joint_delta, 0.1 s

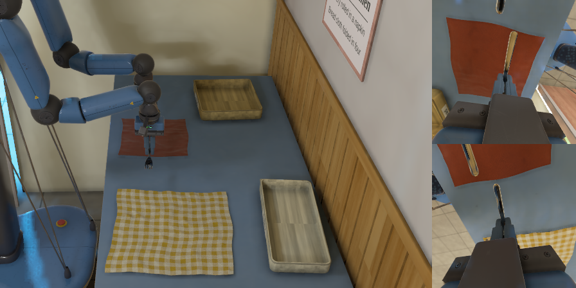R joints -6 8 97 0 -105 -82, 478 -170 95, 0 0 -100, 100 -3 0, 7. L joints -27 11 93 0 -104 -64, 456 22 96, 0 0 -100, -100 2 0, 7. Torso joints 762. Base. Camera 503 -1722 1201, 10 82 -57, 99 -8 6

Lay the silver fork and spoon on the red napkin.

R504502495502502497493 L498504493499501502493 B492512506
